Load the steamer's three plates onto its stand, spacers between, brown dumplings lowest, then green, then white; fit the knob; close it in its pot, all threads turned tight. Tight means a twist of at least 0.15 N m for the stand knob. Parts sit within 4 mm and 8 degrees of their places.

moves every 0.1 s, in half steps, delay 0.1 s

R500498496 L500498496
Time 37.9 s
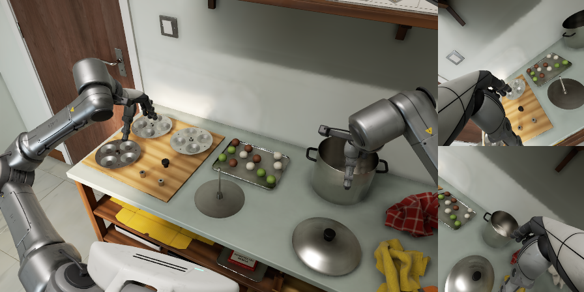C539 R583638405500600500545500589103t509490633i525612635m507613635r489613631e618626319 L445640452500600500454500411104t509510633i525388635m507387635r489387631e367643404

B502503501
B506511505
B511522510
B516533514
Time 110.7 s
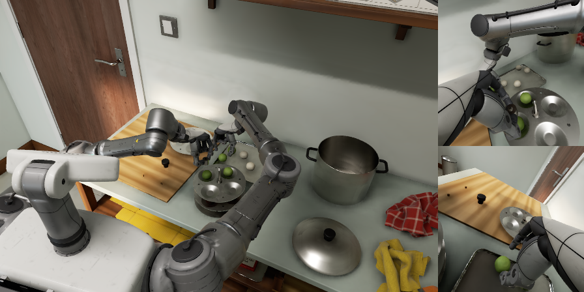C539 R507717513491599488418500557030t513519634i517583636m506547580r489544571e545661421 L493690468525594479437499422007t517465622i518434624m507451567r489454560e384683467

L508492497t500491497
L500496498t500491497
Lt500491497
Lt500491497
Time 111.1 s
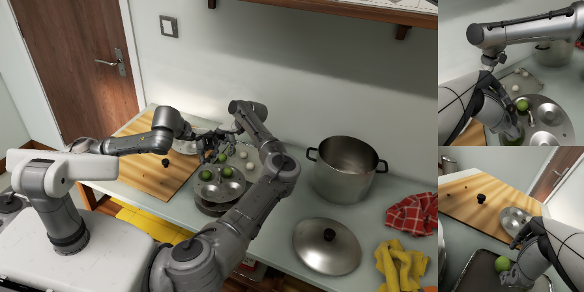C539 R507717513491599488418500557030t513519634i517583636m506547580r489544571e545661421 L496687468526594479437500422007t517465622i518434624m507451567r489454560e388681467

L505498490t500491497
L520500480t500491497
L531502473t500491497i502510496
L528502474t500491497
L520504482t500491498
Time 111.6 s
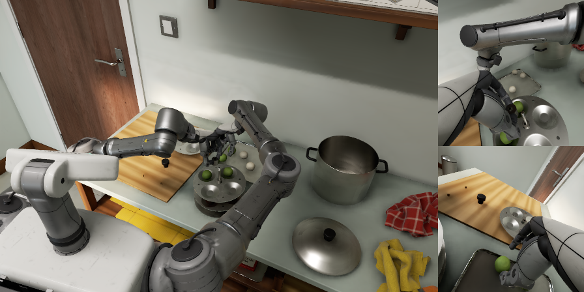C539 R507717513491599488418500557030t513519634i517583636m506547580r489544571e545661421 L501688464526594479437500422007t517465622i518434624m507451567r489454560e394681466

L507506491t500491498
L500510496500500498500t500491497
L496514498t500491497
L496518498t500491497
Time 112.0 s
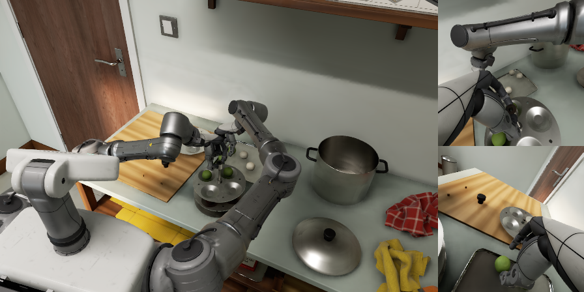C539 R507717513491599488418500557030t513519634i517583636m506547580r489544571e545661421 L503690462526594479438500422007t517465622i519434624m507451567r489454560e394683465

L498518498t500491497
L498512498t500491497
Lt500491497
L498500500t500491497
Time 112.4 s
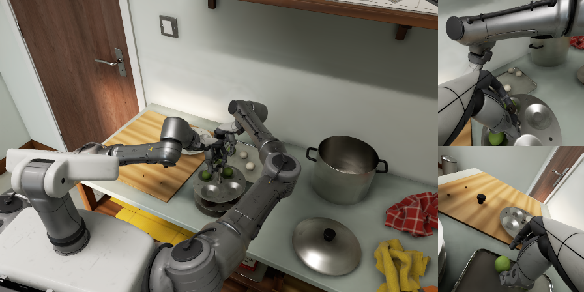C539 R507717513491599488418500557030t513519634i517583636m506547580r489544571e545661421 L503693462526594479437500422007t517465622i519434624m507451567r489454560e394685465

Lt500491497
Lt500491497
L496506498t500491497
L496520498t500491497
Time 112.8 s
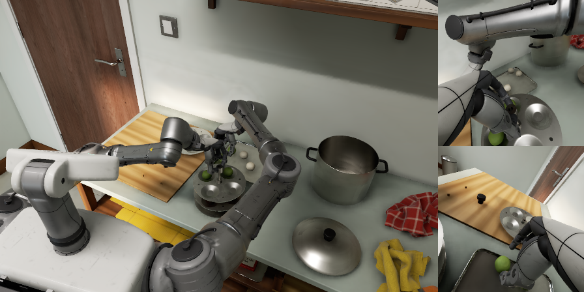C539 R507717513491599488418500557030t513519634i517583636m506547580r489544571e545661421 L503694462526594479437500422007t517465622i519434624m507451567r489454560e394685464

L498532498t500491497
L498538498t500491497
L498534498t500491497
L498524500t500491498
